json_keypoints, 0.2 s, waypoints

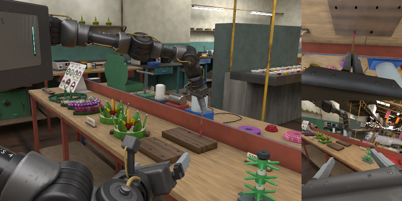R 643 -182 1123, 11 99 -7, 93 -8 35, 110. L 666 641 1046, 27 20 -94, -62 78 -1, 7. Camera 771 -731 1397, -26 94 -23, 96 27 1
{"right": {"points": [629.5, -301.1, 1131.2, 582.0, -177.1, 1099.8, 703.2, -187.1, 1145.8]}, "left": {"points": [634.4, 617.1, 1158.9, 658.0, 651.8, 1045.7, 674.7, 630.9, 1045.9]}}

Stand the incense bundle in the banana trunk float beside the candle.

{"right": {"points": [629.0, -300.9, 1131.3, 581.6, -176.9, 1099.9, 702.7, -187.0, 1146.0]}, "left": {"points": [629.6, 618.1, 1196.7, 653.6, 652.6, 1083.6, 669.8, 632.2, 1083.8]}}
